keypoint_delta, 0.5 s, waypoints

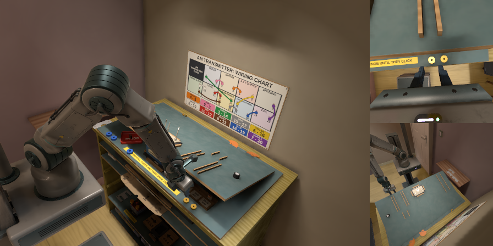R 45 783 673, 23 94 23, 70 0 -72, 34. Base. Camera 1700, 4 56 83, 100 -7 0

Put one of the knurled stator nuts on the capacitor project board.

R516558515501501500500500500 B500500500
